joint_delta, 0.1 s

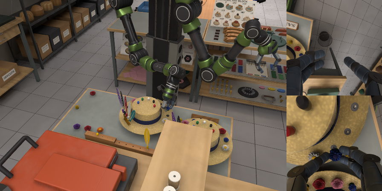R joints -71 20 84 -39 -95 -107, 312 246 116, -2 -2 -100, -99 16 2, 18, tips 0 -18 145, 12 18 146, -12 17 147. L joints 85 24 134 -19 -106 -163, 85 692 410, 1 26 -97, -40 89 23, 40, tips 0 29 146, 12 -28 146, -12 -28 146. Torso joints 691. Base. Camera 1324 677 1086, -67 -40 -62, -51 86 -1

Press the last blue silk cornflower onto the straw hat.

R499501470494525533486t500515494i500488496m500486495 L500500500500500500499t500500500i500500500m500500500 B500500500
